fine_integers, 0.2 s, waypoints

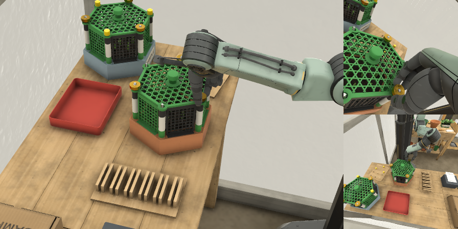R 343 -358 188, -2 -2 -100, -80 -59 3, 21, tips 19 36 149, 31 75 150, 9 77 150, -13 52 67. Camera 1018 432 1038, -44 -60 -67, -82 57 3
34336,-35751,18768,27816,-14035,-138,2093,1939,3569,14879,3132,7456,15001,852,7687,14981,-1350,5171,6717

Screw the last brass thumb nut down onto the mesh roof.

34175,-35716,18756,28012,-13828,-95,558,1939,4219,14730,3038,7158,14898,843,7379,14860,-1374,5090,6774
